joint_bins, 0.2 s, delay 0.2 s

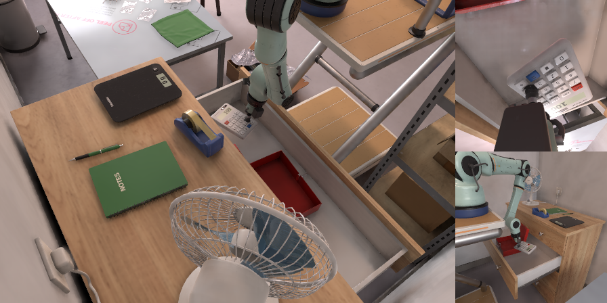R joints -25 82 5 122 24 -35 -83, 562 15 146, 19 -7 -98, 98 -3 20, 0. Camera 1136 644 1127, -36 -46 -81, -83 56 6

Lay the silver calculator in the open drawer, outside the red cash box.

125 146 127 108 130 137 129 0
